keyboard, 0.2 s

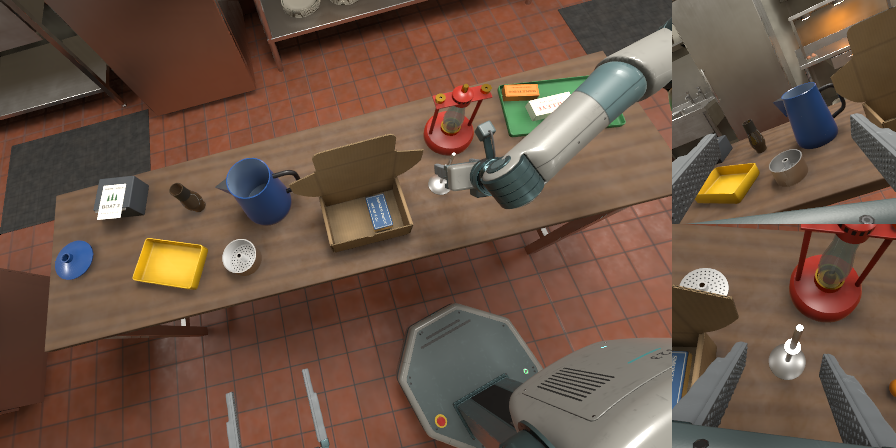R 210 708 375, -8 82 56, 99 2 12, 72. L -194 642 -96, -29 7 95, 93 26 26, 128. Base. Camera 911, -10 94 32, 99 11 0

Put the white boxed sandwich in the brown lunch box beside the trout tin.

R> d39 r18 w22 e4
